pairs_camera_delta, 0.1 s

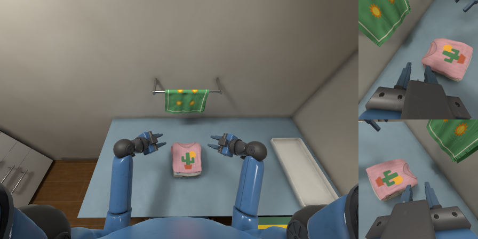R 170 114 717, -53 -3 85, 38 -90 21, 35. L -93 106 724, 53 -3 85, 39 90 -21, 37. Base. Head 0 52. Camera 856, 0 -62 -78

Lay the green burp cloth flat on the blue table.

R: position x=+0 y=-18 z=+12 rotation rx=+0.5 ry=-4.4 rz=+4.1 | L: position x=-4 y=-19 z=+14 rotation rx=+0.5 ry=+4.5 rz=-4.8 | base forward=+0 left=+0 turn_left=+0.0 | head pan=+0.0 tilt=+0.1
